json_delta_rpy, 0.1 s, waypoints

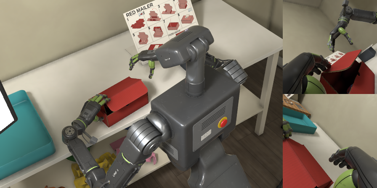R 471 -107 198, 21 30 -93, 82 46 34, 84, tips 15 -2 125, 21 96 125, 4 96 125, -13 97 121, -27 96 107. L 464 126 123, 28 -75 -60, -12 59 -80, 81, tips 15 0 124, 21 -94 125, 4 -96 125, -13 -94 121, -27 -94 107. Base. Camera -654 700 1391, 59 -41 -69, -64 -76 -9

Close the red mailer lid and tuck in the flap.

{"right": {"position": {"x": 3.7, "y": 42.3, "z": 0.9}, "rotation": {"roll": -7.7, "pitch": 9.9, "yaw": -13.7}, "thumb": {"thumb_x": 0.1, "thumb_y": 0.1, "thumb_z": 0.0}, "index": {"index_x": 0.0, "index_y": 0.1, "index_z": 0.0}, "middle": {"middle_x": 0.0, "middle_y": 0.1, "middle_z": 0.0}, "ring": {"ring_x": 0.0, "ring_y": 0.1, "ring_z": 0.0}, "little": {"little_x": -0.2, "little_y": 0.9, "little_z": -0.4}}, "left": {"position": {"x": -0.6, "y": 2.1, "z": -3.2}, "rotation": {"roll": 0.0, "pitch": -0.1, "yaw": 0.0}, "grip": 0.90, "thumb": {"thumb_x": 0.0, "thumb_y": 3.3, "thumb_z": 0.0}, "index": {"index_x": 0.0, "index_y": -2.6, "index_z": 0.0}, "middle": {"middle_x": 0.2, "middle_y": -1.8, "middle_z": 0.0}, "ring": {"ring_x": 0.0, "ring_y": -3.7, "ring_z": 0.0}, "little": {"little_x": -0.2, "little_y": -3.2, "little_z": -1.1}}, "base": {"forward": 0.1, "left": -0.3, "turn_left": 0.0}}
